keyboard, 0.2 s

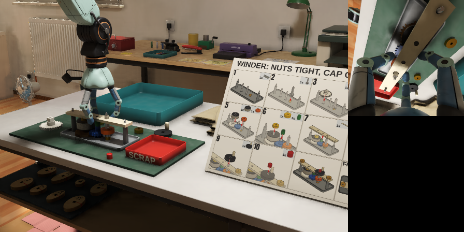R -225 382 1174, -1 100 -1, 54 1 84, 58, tips 0 -37 147, 32 19 147, -32 18 147. Base. Camera 460, 0 31 95, 100 1 0

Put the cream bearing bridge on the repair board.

> x10 index 0 -1 0
